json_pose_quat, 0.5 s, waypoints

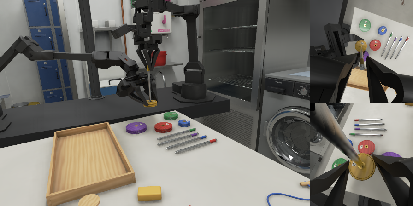R 316 144 79, 63 31 -71, 46 -89 3, 47. L 311 147 198, 3 0 -100, 99 11 3, 20. Camera 1004 -85 294, -90 32 -29, 35 94 -5
{"right": {"position": [0.316, 0.144, 0.079], "rotation": [0.078, -0.897, -0.224, -0.372], "gripper": 0.047}, "left": {"position": [0.311, 0.147, 0.198], "rotation": [0.010, 0.666, 0.746, 0.011], "gripper": 0.020}}

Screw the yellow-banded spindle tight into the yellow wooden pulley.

{"right": {"position": [0.316, 0.143, 0.079], "rotation": [0.076, -0.898, -0.227, -0.370], "gripper": 0.042}, "left": {"position": [0.311, 0.147, 0.200], "rotation": [0.010, 0.166, 0.986, 0.000]}}
